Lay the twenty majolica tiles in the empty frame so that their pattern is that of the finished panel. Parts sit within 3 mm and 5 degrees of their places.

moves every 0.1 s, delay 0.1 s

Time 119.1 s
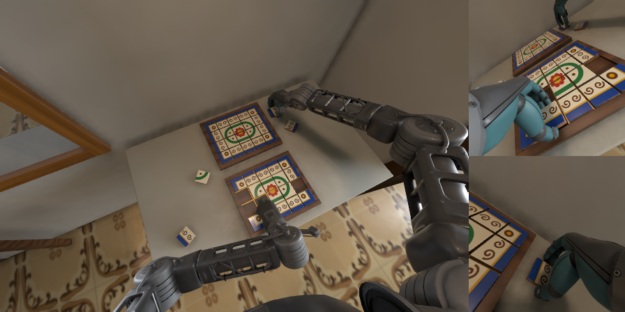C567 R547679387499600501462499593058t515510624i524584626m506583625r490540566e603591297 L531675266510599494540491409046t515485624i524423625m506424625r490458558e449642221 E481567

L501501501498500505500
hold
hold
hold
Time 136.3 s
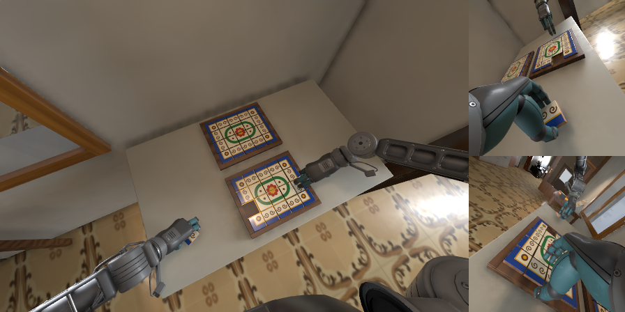C567 R567667298488599502410490458058t515509624i524583625m506583626r490540564e643570258 L460671251502600501432501427046t515484624i523423625m506423625r490459558e372594184 E481567

R520487518500500497500 L542496518501509497500
R520487517500500497500 L546499518500509497500
R521487517499500497500 L546500519500510497500
R520488518499500497500 L545499520501510497500
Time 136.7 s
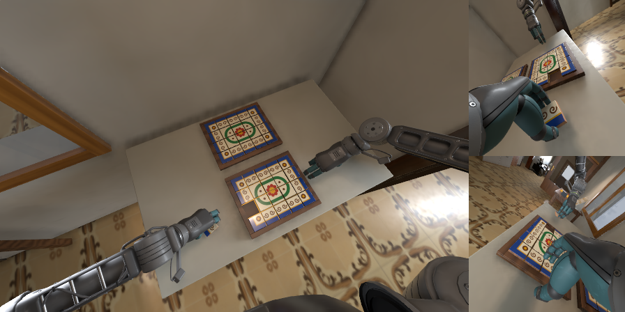C567 R576661306492600501410494458058t515510624i524583625m506583626r490540566e643568256 L478669258505600501423505436046t516484625i523423625m506423625r490458557e378605201 E481567

R518489516499500497500 L545500519501510497500e525517544
R516491513500500497500 L544500517500510497500
R514492512500500497500 L541500517500509497500
R510494509 L536501515500507497500
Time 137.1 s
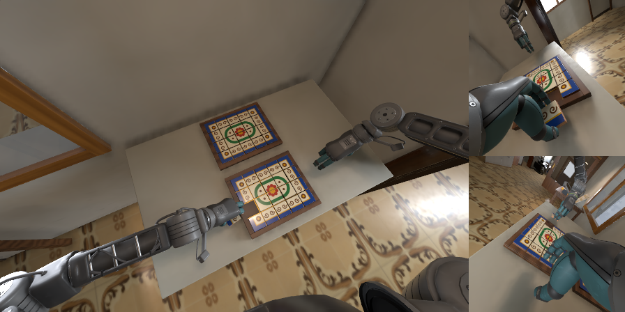C567 R584656312497600500409497458058t515510624i524583625m506583626r490540566e643568256 L497669266509600500414508449046t516484625i523423625m506423625r490458557e389612220 E481567

R507496506500500499500 L530502512500506497500
R504498503 L522503509500505498500
L514504506500503499500
L508504504500502499500
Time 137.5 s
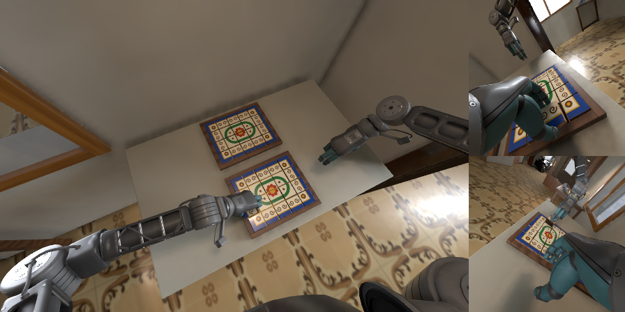C567 R588654316499600500409499458058t515510624i524583625m506583626r490540566e643568257 L511670272513599499410511457046t516484625i523423625m506423625r490458557e399615231 E481567

hold
hold
hold
R500500500
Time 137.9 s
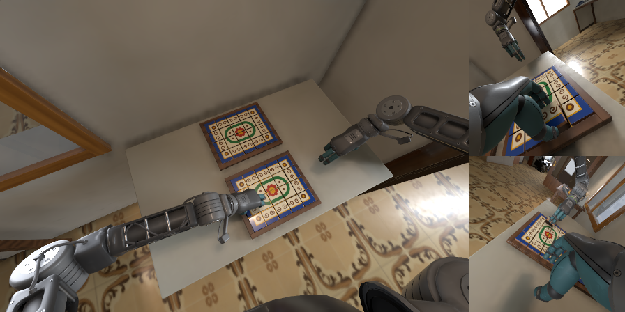C567 R588654316499600500409499458058t515510624i524583625m506583626r490540566e643568257 L513671273514599498410512459046t516484625i523423625m506423625r490458557e400616232 E481567

L500501500
L500506500499500501500
L499511500499501502500
L499510500
L499506500
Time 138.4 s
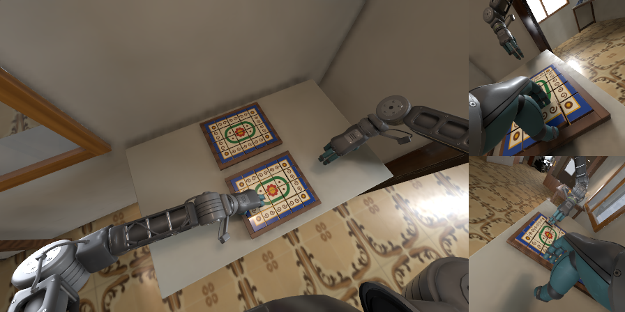C567 R588654316499600500409499458058t515510624i524583625m506583626r490540566e643568257 L513673272512599497409510460046t516484625i523423625m506423625r490458557e401616233 E481567

hold
L499501500
hold
hold
